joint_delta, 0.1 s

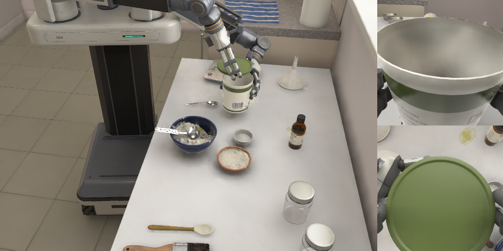R joints -60 93 204 13 -69 60, 362 484 220, 1 45 -89, 100 -3 0, 115, tips 0 -67 146, 12 65 147, -12 64 147. L joints 78 63 91 69 -97 -30, 351 507 108, 86 -45 -26, -46 -89 1, 94, tips 0 57 146, 12 -55 147, -12 -54 147. Torso joints 656. Camera 1469 314 872, -77 1 -64, 2 100 -1

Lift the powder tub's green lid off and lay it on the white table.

R501499506496490501485t500517503i500487502m500488502 L518505508532561523486t500486501i500512501m500511501
